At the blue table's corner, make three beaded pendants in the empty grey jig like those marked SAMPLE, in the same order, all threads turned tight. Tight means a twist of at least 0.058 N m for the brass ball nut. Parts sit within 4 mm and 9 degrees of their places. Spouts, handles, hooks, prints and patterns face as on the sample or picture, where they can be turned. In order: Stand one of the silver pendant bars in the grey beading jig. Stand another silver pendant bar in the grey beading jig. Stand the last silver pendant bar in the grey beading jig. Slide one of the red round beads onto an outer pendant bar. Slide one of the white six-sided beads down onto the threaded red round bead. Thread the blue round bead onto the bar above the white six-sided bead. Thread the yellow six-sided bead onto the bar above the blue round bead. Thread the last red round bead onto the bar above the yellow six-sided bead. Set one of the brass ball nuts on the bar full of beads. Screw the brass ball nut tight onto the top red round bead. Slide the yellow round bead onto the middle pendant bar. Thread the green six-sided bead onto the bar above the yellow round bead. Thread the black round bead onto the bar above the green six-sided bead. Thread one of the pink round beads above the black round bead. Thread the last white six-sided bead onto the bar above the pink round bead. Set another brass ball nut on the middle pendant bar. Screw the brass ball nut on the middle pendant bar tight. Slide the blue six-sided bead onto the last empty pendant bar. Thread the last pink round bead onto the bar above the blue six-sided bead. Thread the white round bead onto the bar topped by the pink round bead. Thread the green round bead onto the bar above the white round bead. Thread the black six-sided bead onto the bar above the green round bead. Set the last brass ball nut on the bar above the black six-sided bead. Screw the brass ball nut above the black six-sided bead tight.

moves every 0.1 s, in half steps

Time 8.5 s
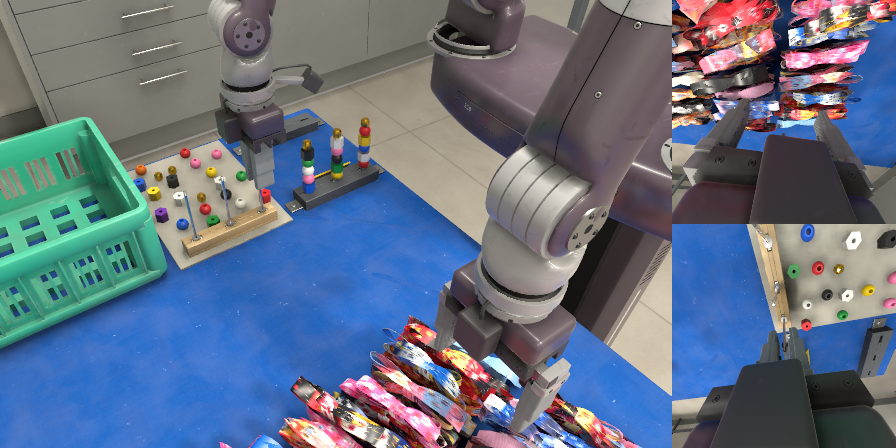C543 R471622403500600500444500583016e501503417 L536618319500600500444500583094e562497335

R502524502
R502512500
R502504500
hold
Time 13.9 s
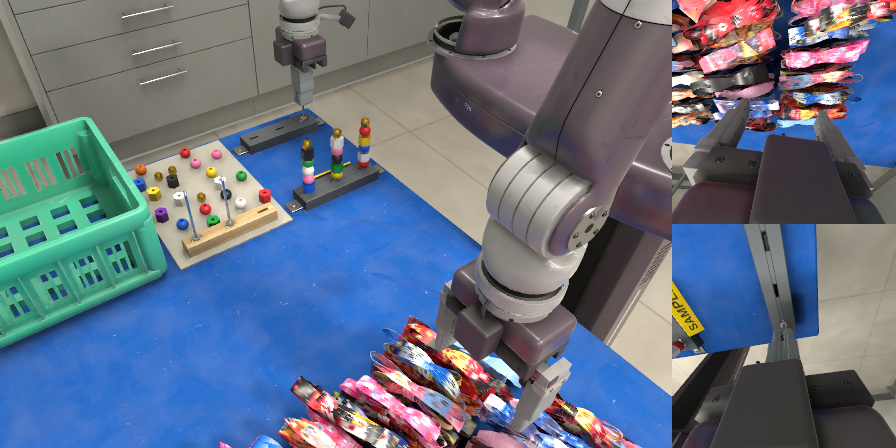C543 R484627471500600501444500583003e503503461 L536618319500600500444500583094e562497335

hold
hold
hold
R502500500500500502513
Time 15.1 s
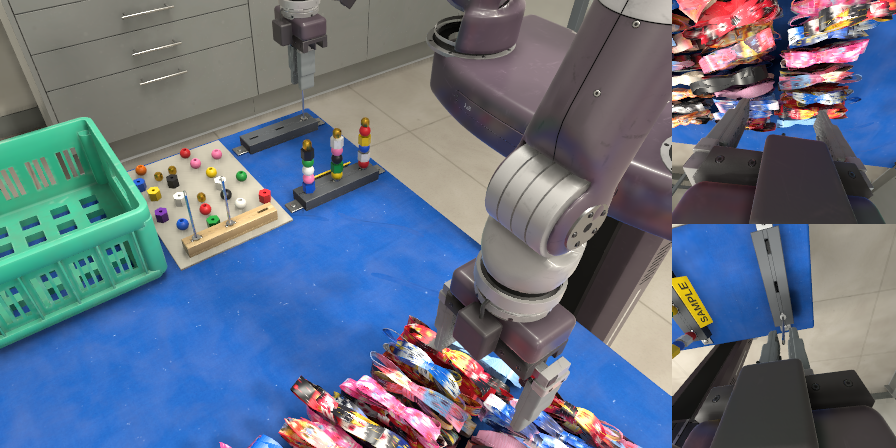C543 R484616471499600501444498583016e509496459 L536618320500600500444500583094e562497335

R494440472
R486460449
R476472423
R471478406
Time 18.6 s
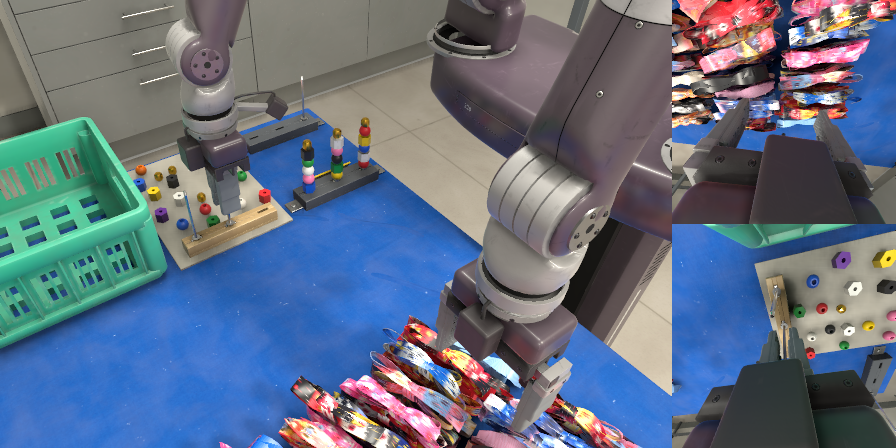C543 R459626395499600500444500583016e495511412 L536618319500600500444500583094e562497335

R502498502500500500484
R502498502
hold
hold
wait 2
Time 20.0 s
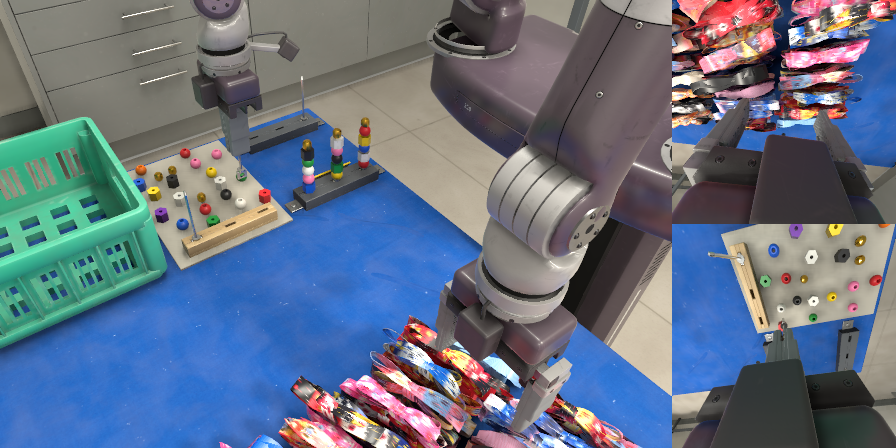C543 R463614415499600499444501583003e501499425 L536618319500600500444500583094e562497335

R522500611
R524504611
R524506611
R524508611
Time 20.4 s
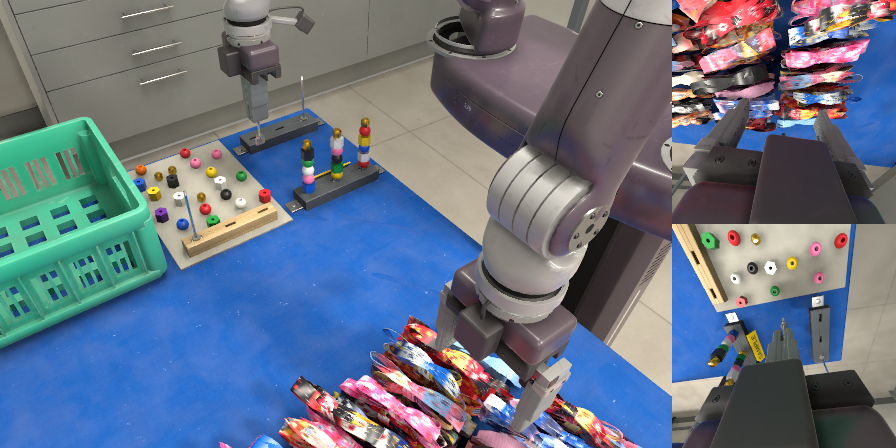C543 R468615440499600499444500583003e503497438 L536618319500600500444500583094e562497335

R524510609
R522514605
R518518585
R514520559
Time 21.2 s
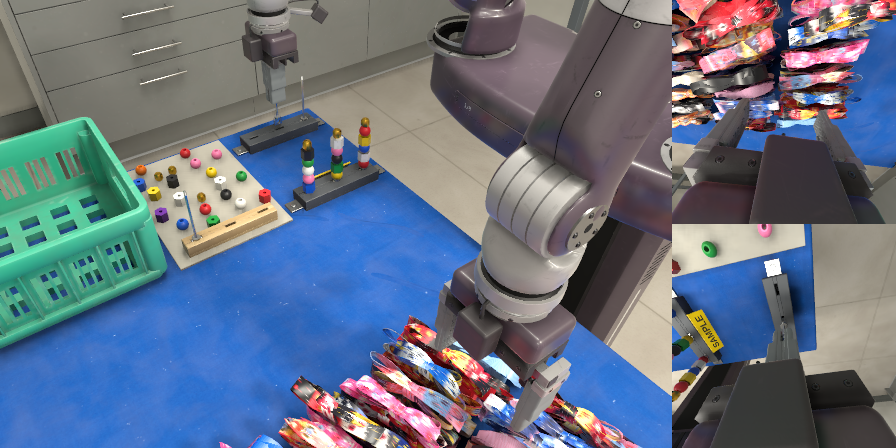C543 R472621463499600500444500583003e501501454 L536618319500600500444500583094e562497335

hold
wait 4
R504500500
R504506500
R506508500
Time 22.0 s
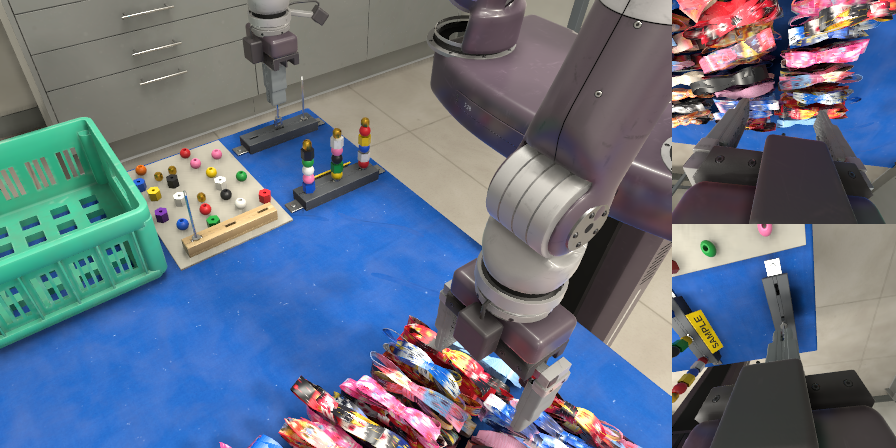C543 R472622463499600500444499583003e501501454 L536618319500600500444500583094e562497335

R504508500
R504510500
R504510500
R502508500
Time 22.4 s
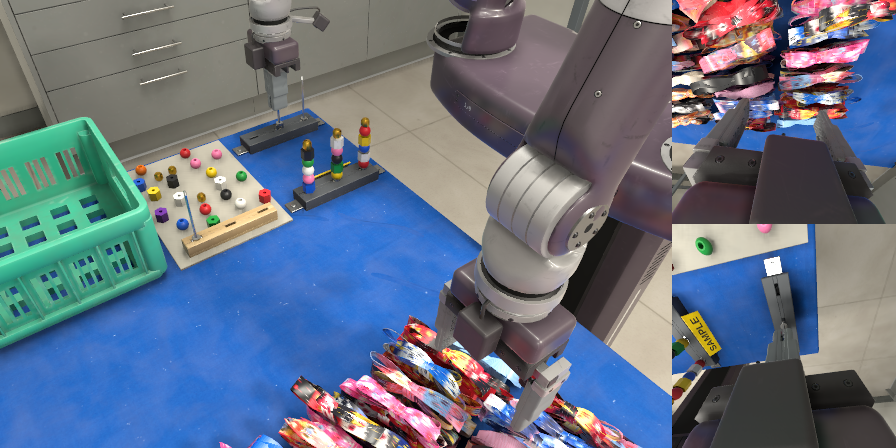C543 R473625463499600500444500583003e500503454 L536618319500600500444500583094e562497335

R502508500
R502508500
R502506500
R504504500
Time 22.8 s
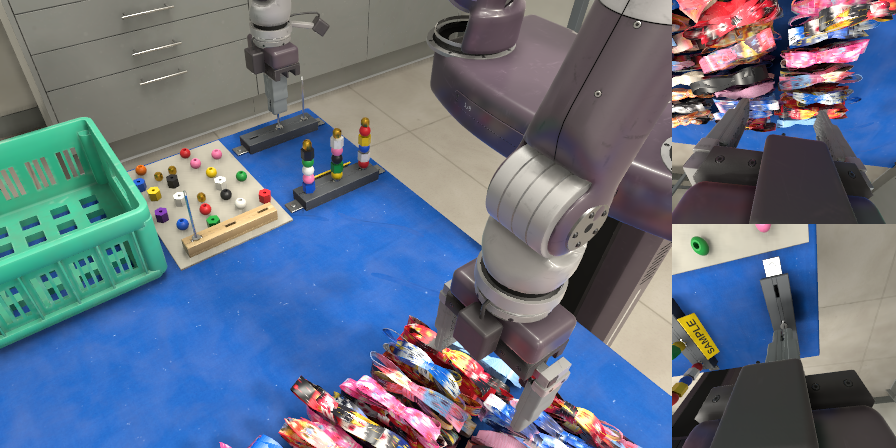C543 R472627463499600500444500583003e498505455 L536618319500600500444500583094e562497335

R504504500
R502504500
hold
hold
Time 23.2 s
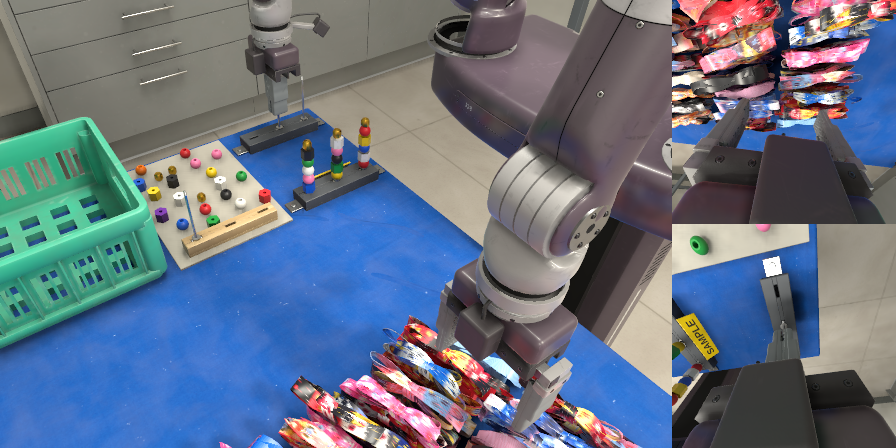C543 R473627463499600500444499583003e498505455 L536618319500600500444500583094e562497335

R500498500
hold
hold
hold
R502498500500500500513
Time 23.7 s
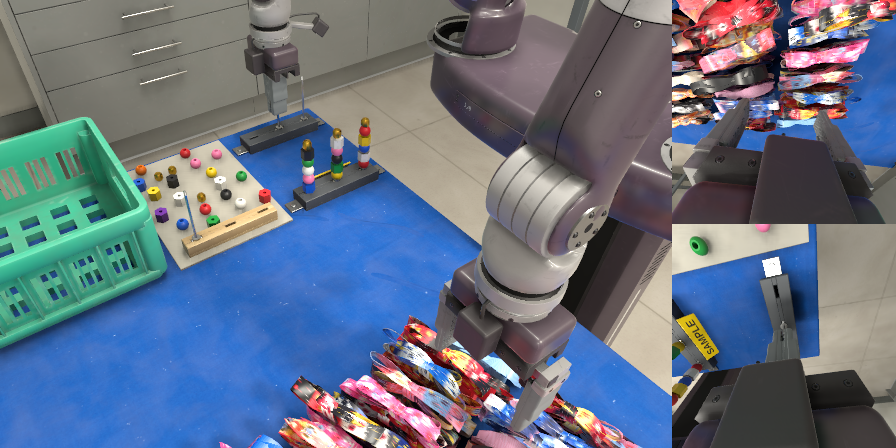C543 R472627463500600500444499583003e498505455 L536618319500600500444500583094e562497335

hold
hold
hold
hold
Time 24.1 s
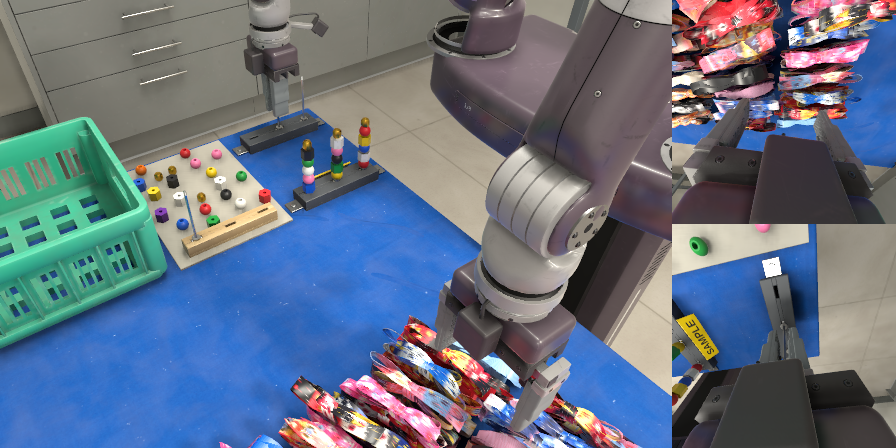C543 R472627463500600500444500583016e498505455 L536618319500600500444500583094e562497335

R504486500
R504470500
R504446500
R504422498
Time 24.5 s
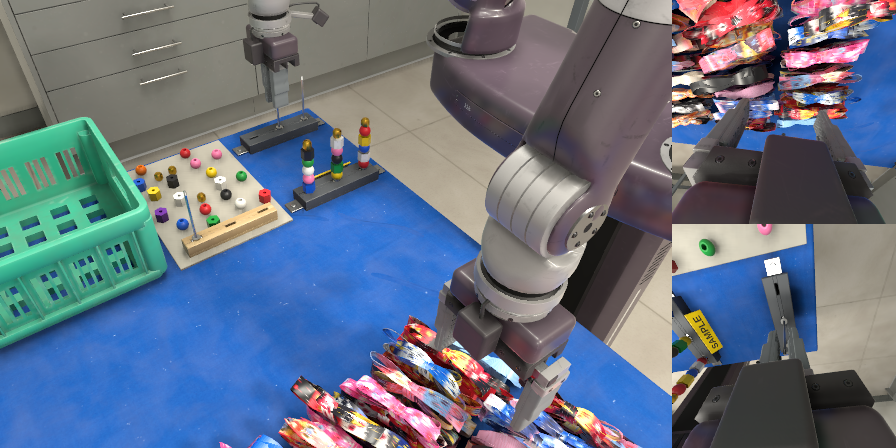C543 R472620463500600500444499583016e502500454 L536618320500600500444500583094e562497335

R499424480
R489442457
R479460433
R474474414
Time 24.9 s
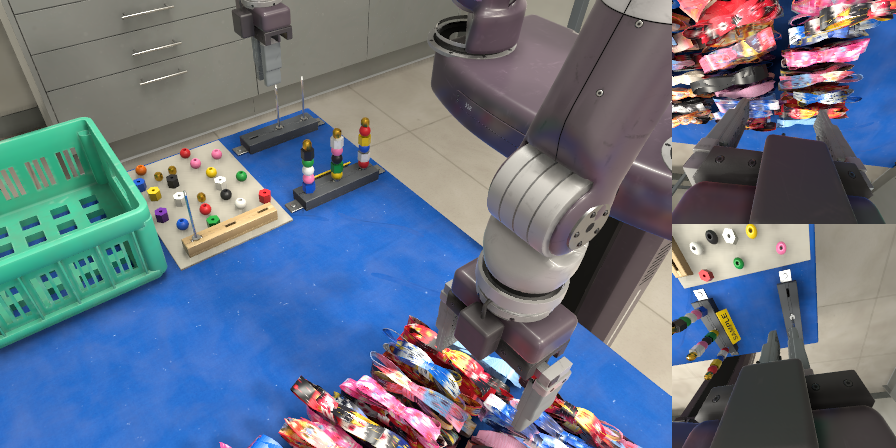C543 R470607454500600501444499583016e509493446 L536618319500600500444500583094e562497335

R469482404
R469488400
R471492400
R471494400
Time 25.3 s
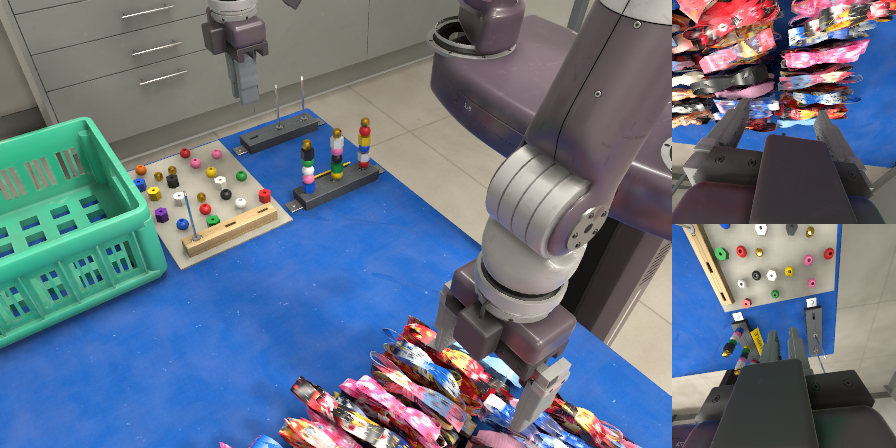C543 R463604432500600501444499583016e507493436 L536618319500600500444500583094e562497335

R471496400
R471500400
R469502400
R469506400
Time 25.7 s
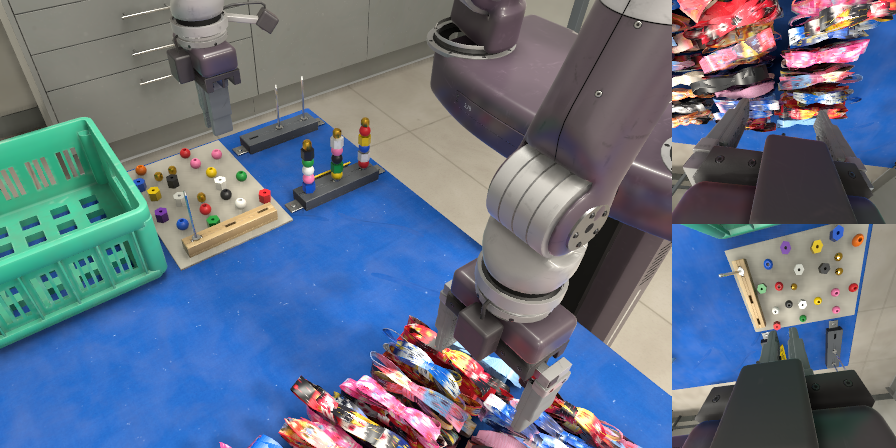C543 R456604410500600501444499583016e502497424 L536618319500600500444500583094e562497335

R471510402
R471512404
R476514423
R484516447
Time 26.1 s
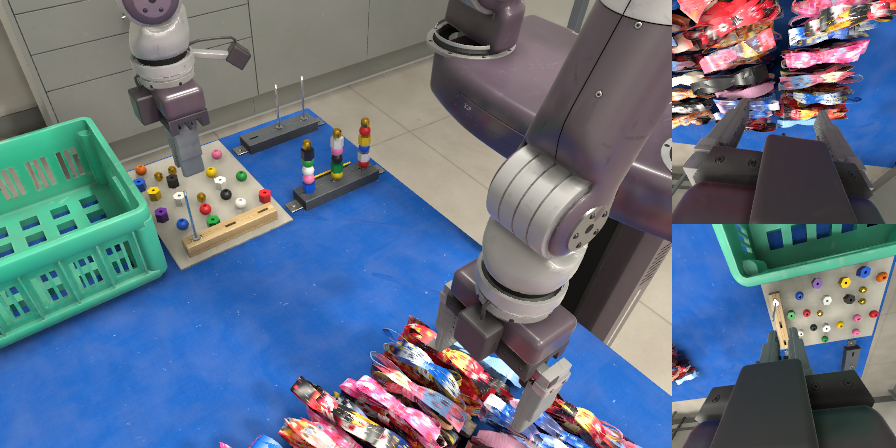C543 R449607391500600501444500583016e497505414 L536618319500600500444500583094e562497335

R494516470
R499512490498502502500
R500506500
hold
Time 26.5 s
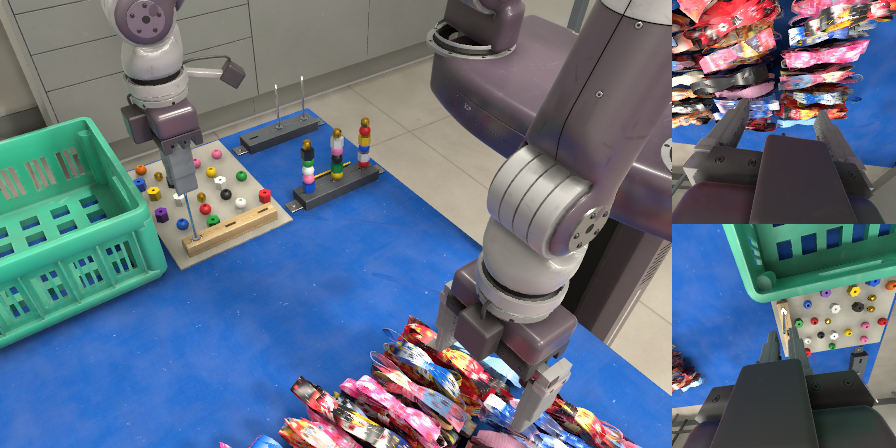C543 R448610387499600500444500583016e496508411 L536618319500600500444500583094e562497335

R502500500
hold
hold
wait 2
R502510502
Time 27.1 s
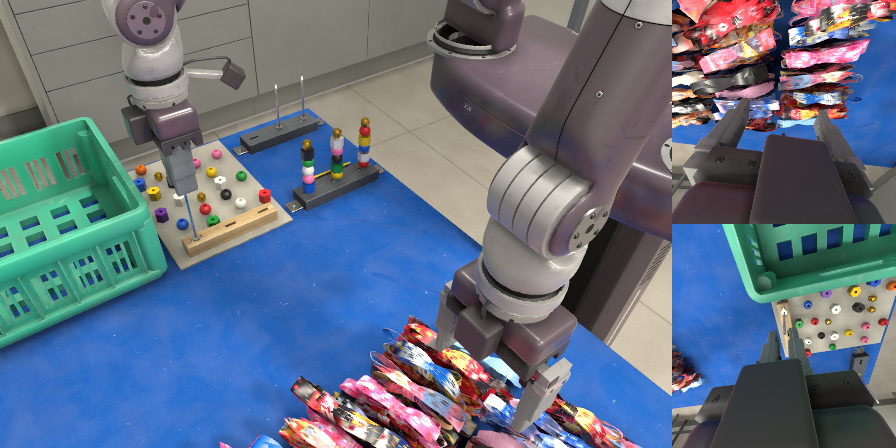C543 R448610387499600500444500583016e496508411 L536618319500600500444500583094e562497335

R502526502
R500546500
R500558500
R502550502
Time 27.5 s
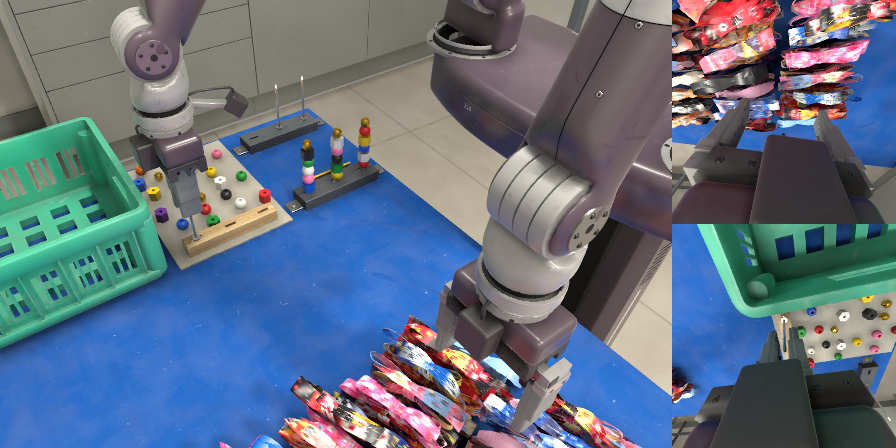C543 R448621387500600500444500583016e492514410 L536618319500600500444500583094e562497335

R502534502
R504520502
R504510500
R502502500
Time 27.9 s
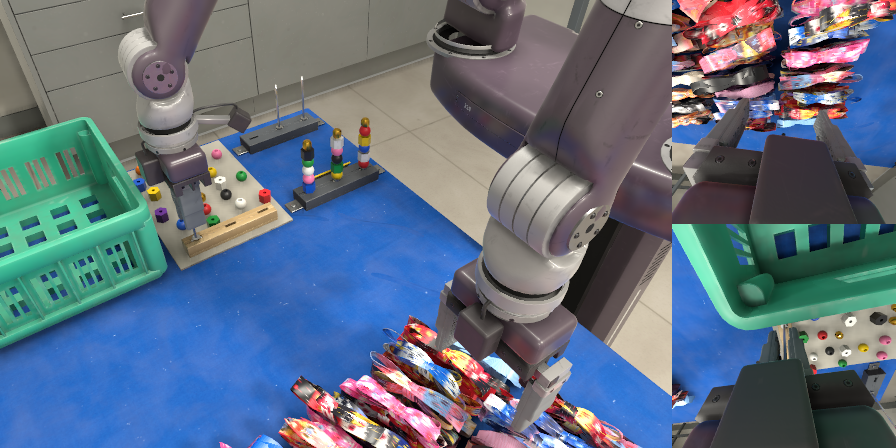C543 R448625387500600500444500583016e491517409 L536618319500600500444500583094e562497335

hold
R502498502500500500484
hold
hold
hold
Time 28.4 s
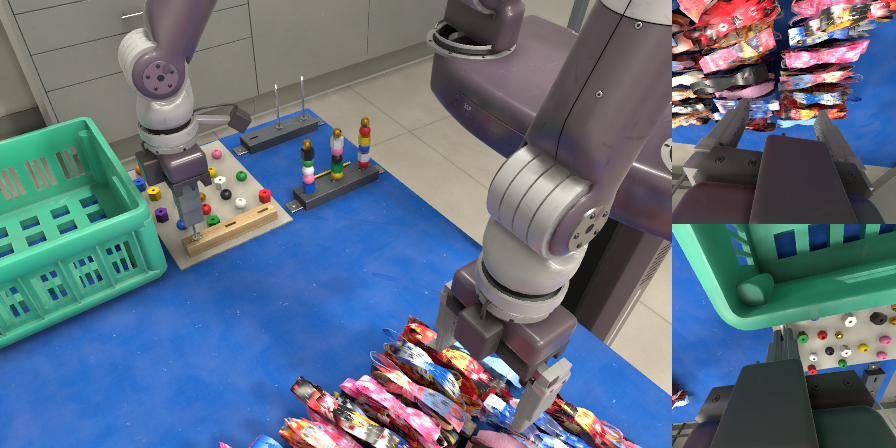C543 R448625387500600500444500583003e491517409 L536618319500600500444500583094e562497335

hold
hold
R502478500
R502458500
R502440502
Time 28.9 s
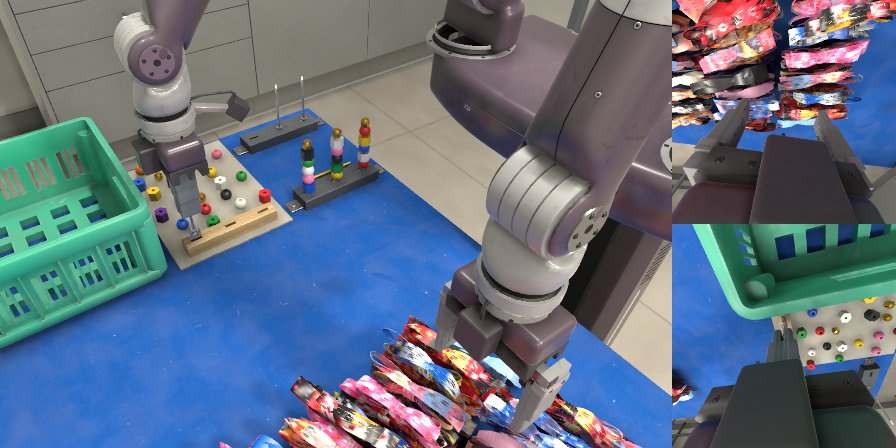C543 R448620387499600500444500583003e492514409 L536618319500600500444500583094e562497335

R509434509
R528446532
R548464559
R556476580
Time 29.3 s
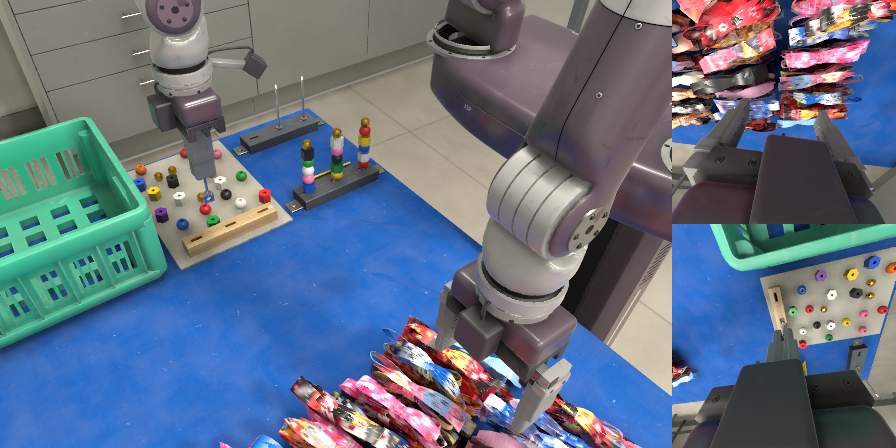C543 R455609396499600499444500583003e499503415 L536618319500600500444500583094e562497335

R553480594
R547484601
R540490605
R528496608
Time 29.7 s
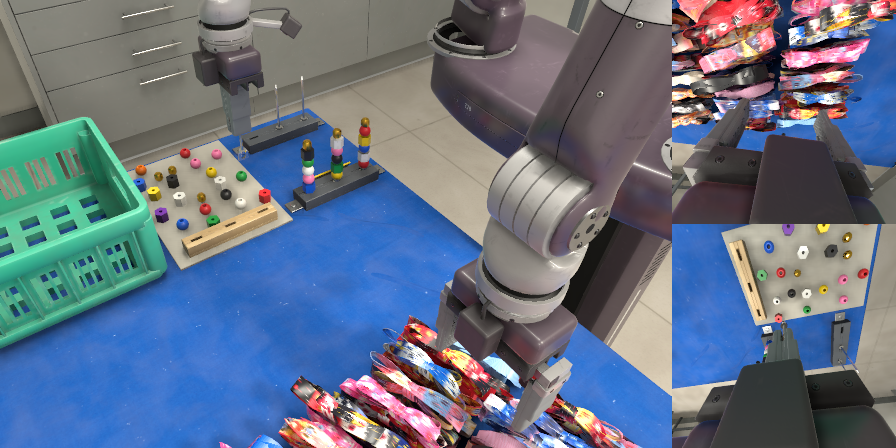C543 R464607418499600499444500583003e506495427 L536618319500600500444500583094e562497335

R518502611
R506506612
R498514610
R489530605
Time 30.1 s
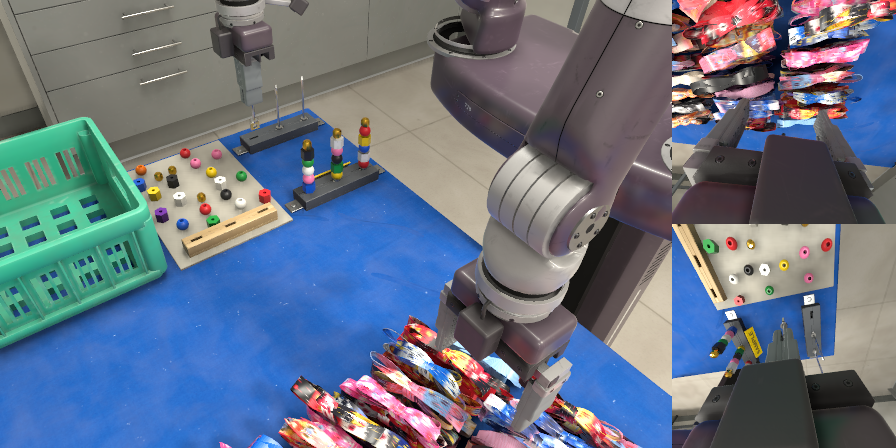C543 R465609442500600499444501583003e506495440 L536618319500600500444500583094e562497335

R481542596
R483546567
R491544537
R497532514
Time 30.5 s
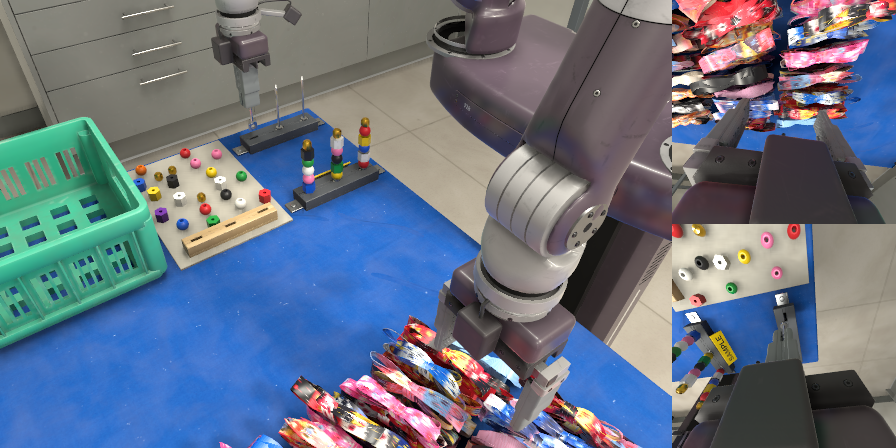C543 R461619455500600500444500583003e498502448 L536618320500600500444500583094e562497335

R500518504
hold
R502500500
hold
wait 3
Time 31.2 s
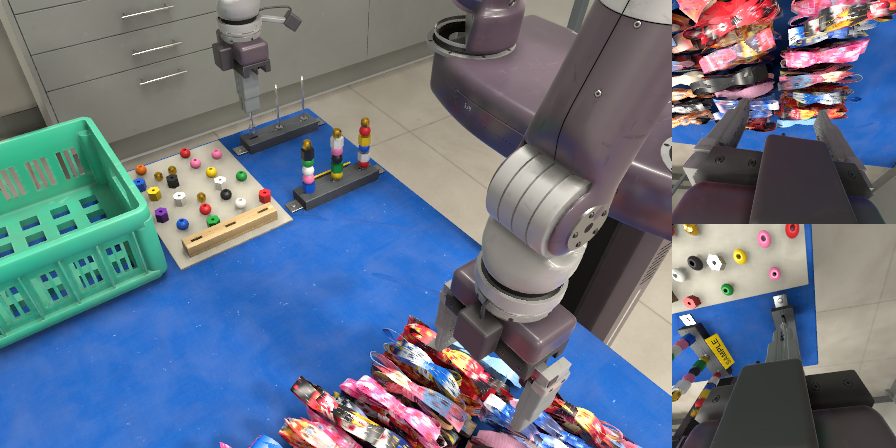C543 R461621455499600500444500583003e497504449 L536618319500600500444500583094e562497335

hold
R502500500
R502504500
R502508500
R502510500
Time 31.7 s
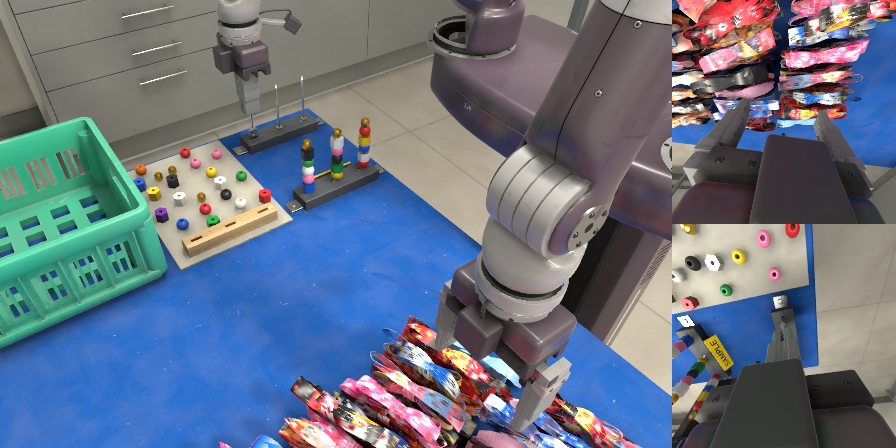C543 R461622455499600500444500583003e496505449 L536618319500600500444500583094e562497335

R502510500
R502508500
R502508500
R502508500
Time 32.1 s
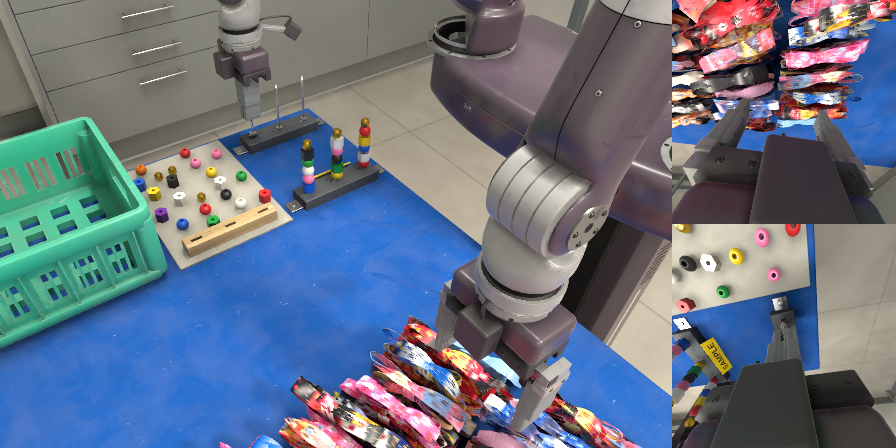C543 R461625455499600500444500583003e495506449 L536618319500600500444500583094e562497335

R502508500
R502508500
R502506500
R504502500
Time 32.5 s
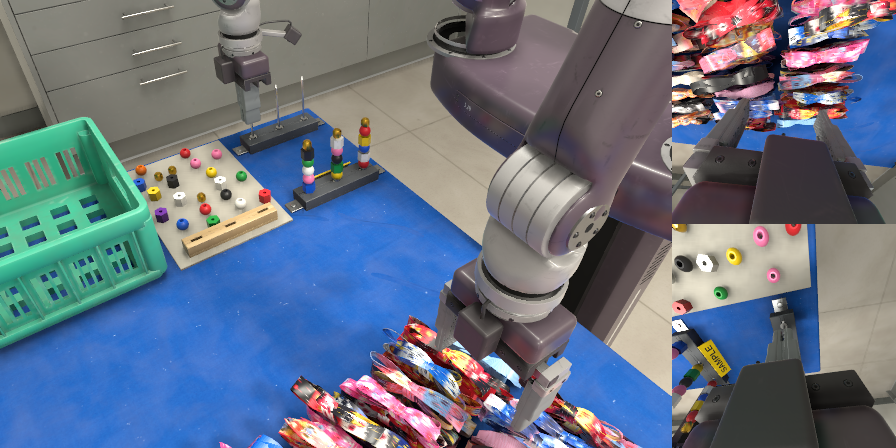C543 R461627455499600500444500583003e494508449 L536618319500600500444500583094e562497335

R504502500
R502504500
hold
hold
R502498500
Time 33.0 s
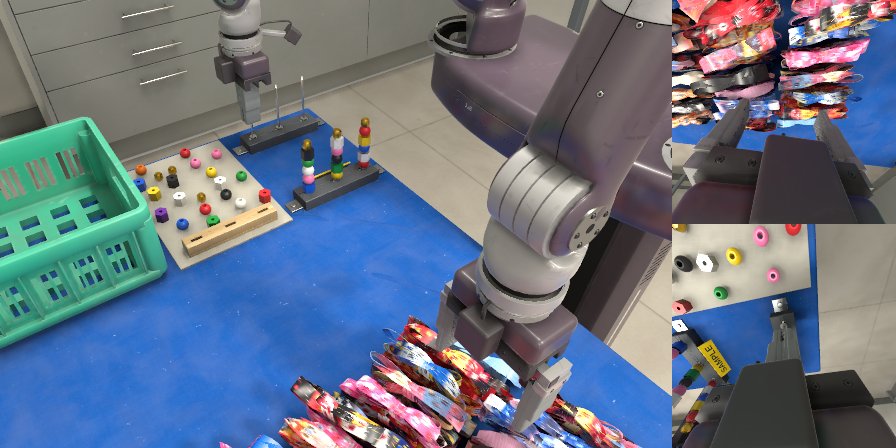C543 R461627455499600500444499583003e493508449 L536618319500600500444500583094e562497335

hold
hold
hold
R502498500500500500513
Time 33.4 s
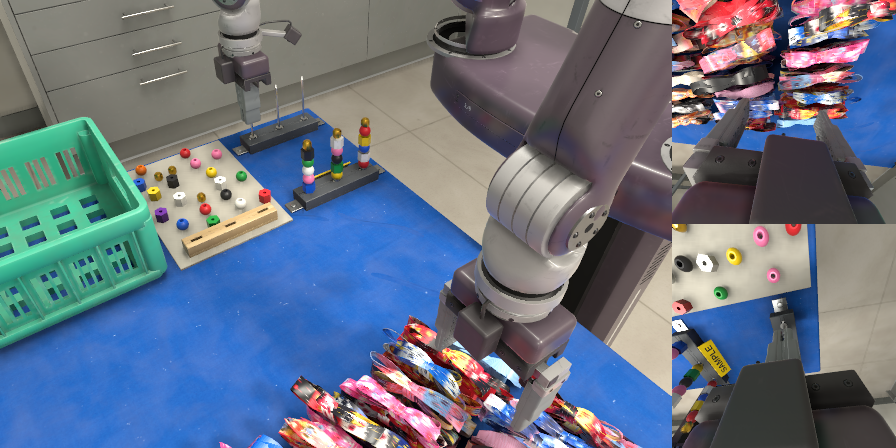C543 R461627455500600500444500583003e494508449 L536618319500600500444500583094e562497335

hold
hold
hold
R500498500500500502510
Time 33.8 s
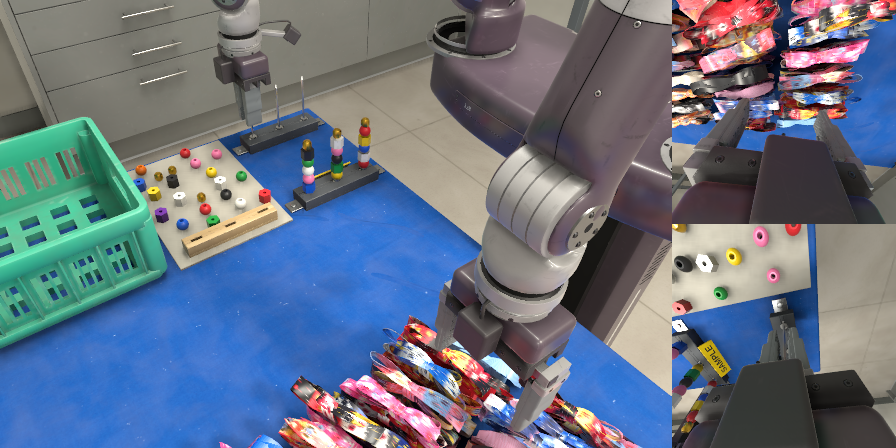C543 R461627455500600500444500583026e493508449 L536618319500600500444500583094e562497335

R490492495
R471486488
R440488478
R416496472
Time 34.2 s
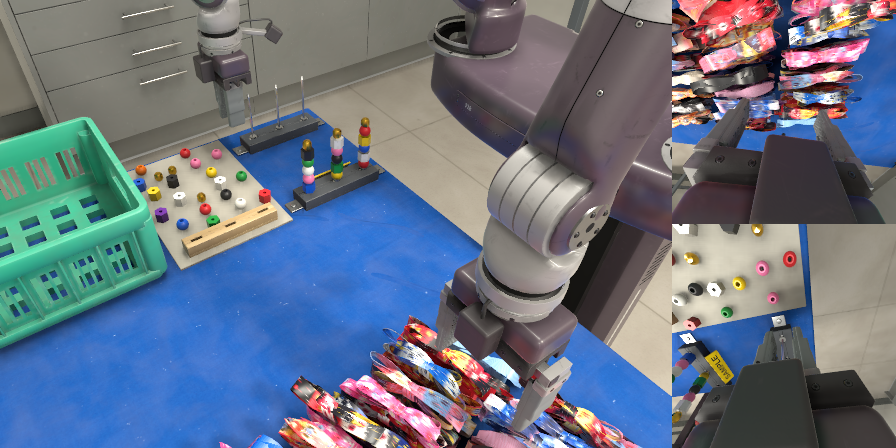C543 R451625451499600500444499583026e491509447 L536618319500600500444500583094e562497335

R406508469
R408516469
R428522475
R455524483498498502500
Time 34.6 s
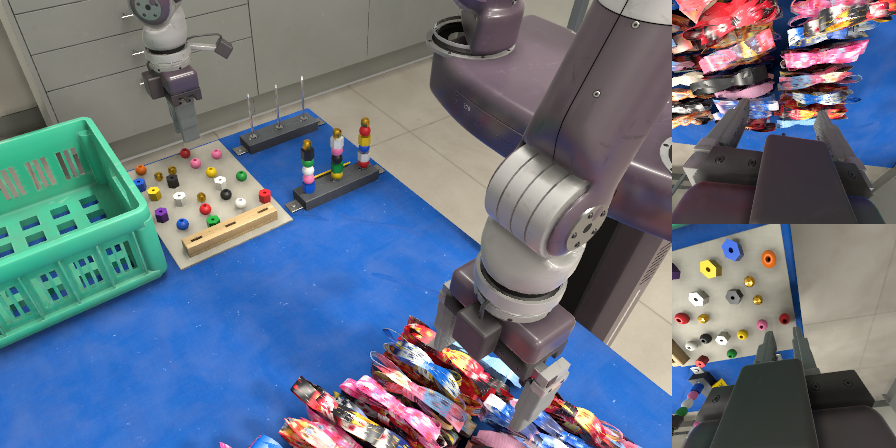C543 R433629445500600500444500583026e482520443 L536618319500600500444500583094e562497335

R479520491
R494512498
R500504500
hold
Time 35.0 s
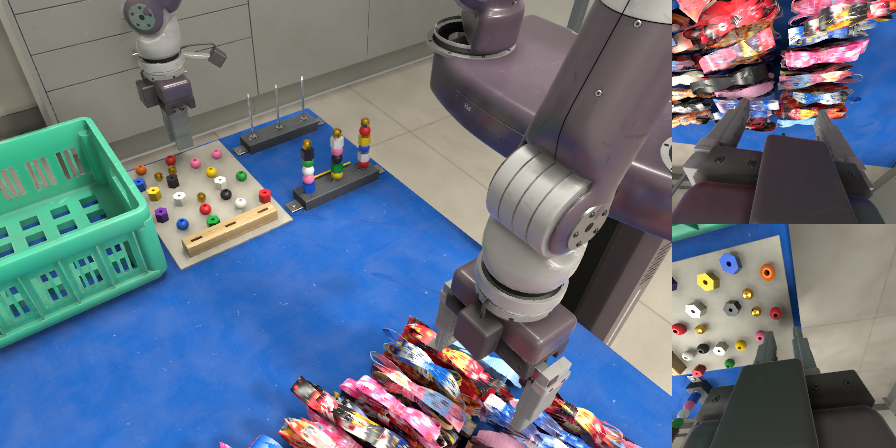C543 R431632445499600500444500583026e480524443 L536618320500600500444500583094e562497335

hold
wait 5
R502494500500498500500
R500490496500492500500
R498488494500484500500
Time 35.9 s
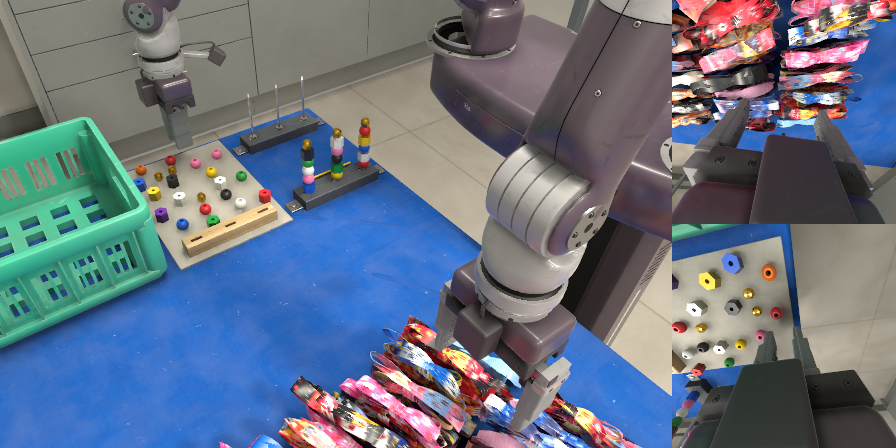C543 R430631444499600500441500581026e480524442 L536618320500600500444500583094e562497335

R495488492500474500500
R491488489500466500500
R489490487500464500500
R489494487500464500500
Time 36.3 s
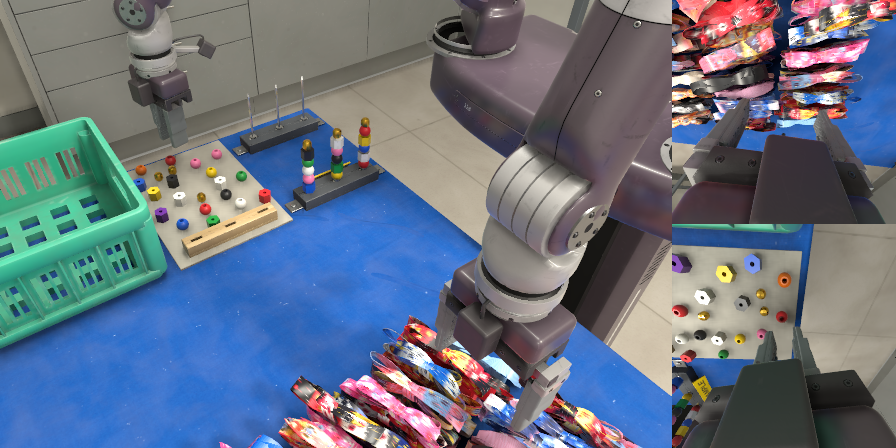C543 R428629442500600500424500565026e479524441 L536618319500600500444500583094e562497335

R489500489500464502500
R493502490500462502500
R498504494500462500500
R500506498500464500500
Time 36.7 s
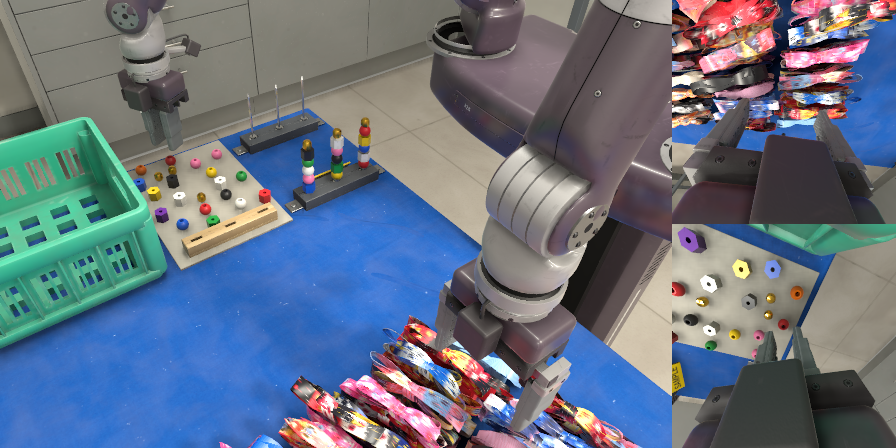C543 R426630440500600500409500541026e478526440 L536618319500600500444500583094e562497335

R502504498500470500500
R502504498500478500500
R502502500500484502500
R502502500500488502500
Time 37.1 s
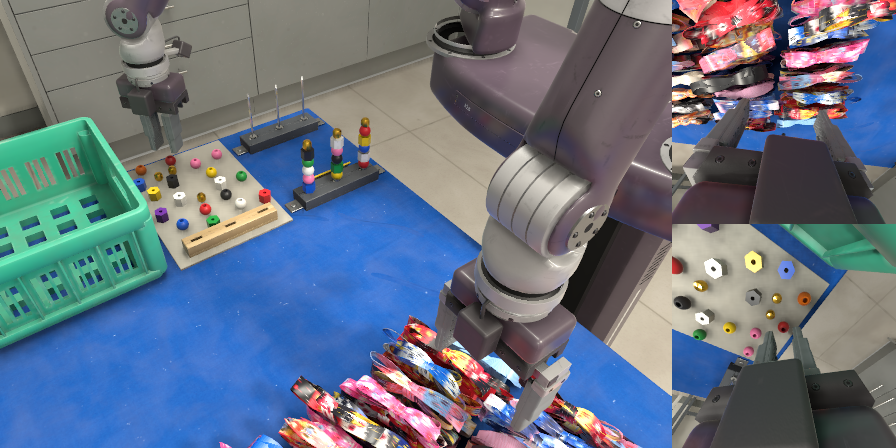C543 R426631440499600500403499523026e478527440 L536618319500600500444500583094e562497335

R504500500500492500500
R504500500
hold
R502498500
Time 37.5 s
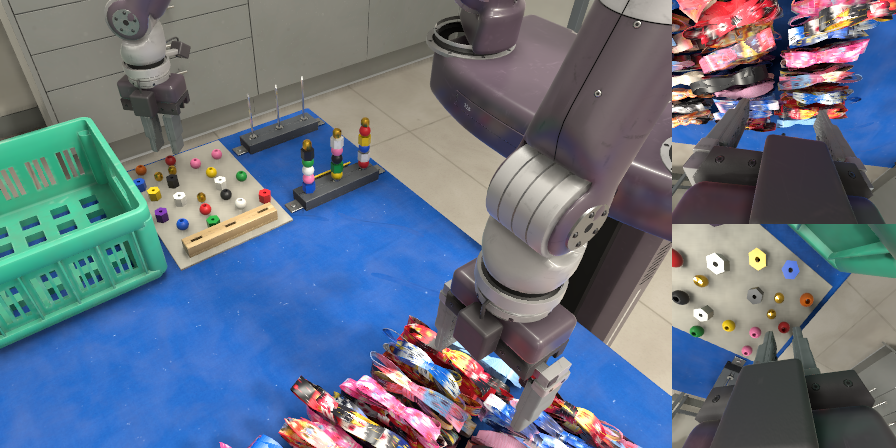C543 R426632440499600500402500519026e478527440 L536618319500600500444500583094e562497335

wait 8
R504496498
hold
hold
R502498500
R502500500
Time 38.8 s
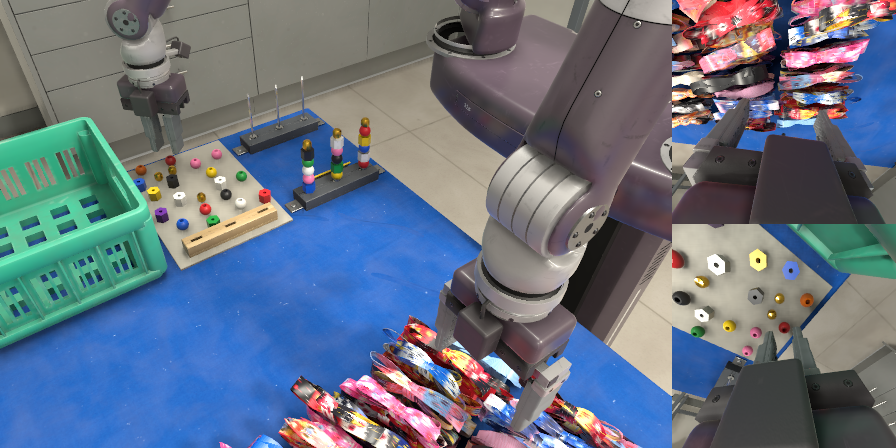C543 R426632440499600500402499519026e478527440 L536618319500600500444500583094e562497335

R502508500
R502518500
R502522498
R502522498
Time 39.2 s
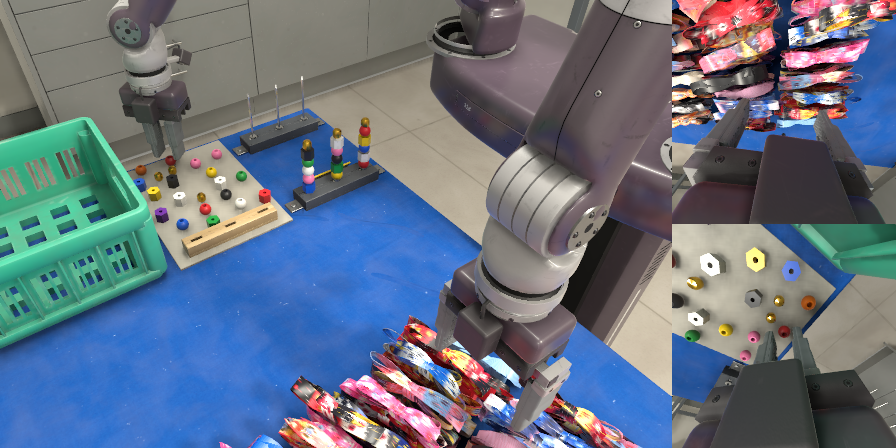C543 R426635440500600500402500519026e477530440 L536618319500600500444500583094e562497335

R502516500
R502508500
hold
hold
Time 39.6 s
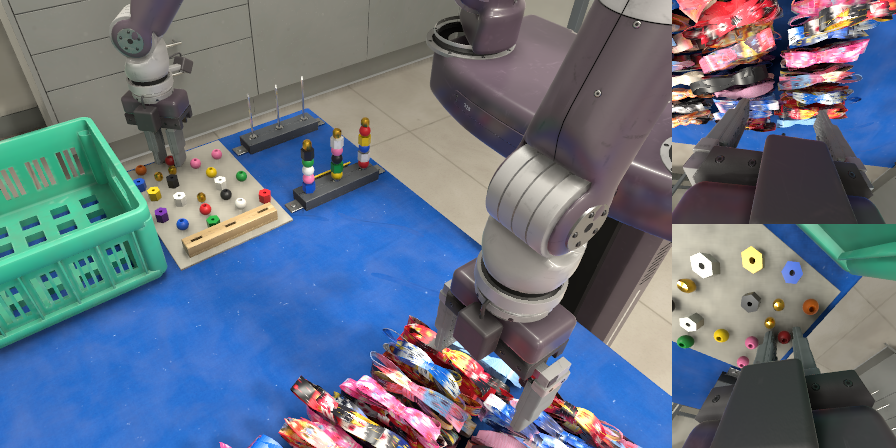C543 R426638440500600500402500519026e476532440 L536618320500600500444500583094e562497335

R502496500500500500474
hold
R502498500
hold
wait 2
